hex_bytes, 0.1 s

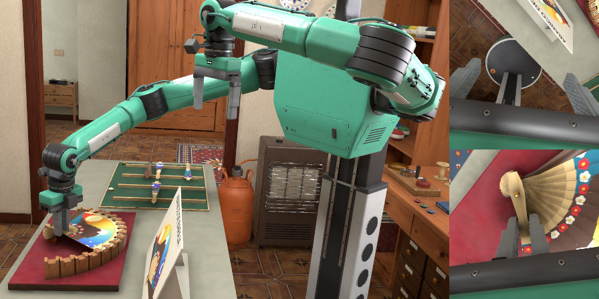R -407 603 1201, -2 100 1, 50 0 86, 15. L -9 212 1083, 0 100 0, -67 0 75, 110. Base. Camera 672, 2 27 96, 100 -7 0

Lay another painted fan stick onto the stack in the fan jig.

800800800800800800BB0800800800800800800000800800800
